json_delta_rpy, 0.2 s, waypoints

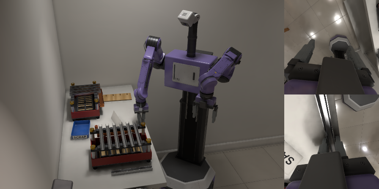R 431 -185 896, 0 0 -100, -64 77 0, 23. L 601 301 1162, 0 0 -100, 0 -100 0, 94. Base. Camera 1882 682 1975, -76 -45 -46, -50 86 -1

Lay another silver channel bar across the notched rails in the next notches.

{"right": {"position": {"x": -0.2, "y": -0.1, "z": -0.1}, "grip": 0.00}, "left": {"position": {"x": -0.3, "y": -0.2, "z": 0.2}}, "base": {"forward": -0.1, "left": 0.0, "turn_left": 0.0}}
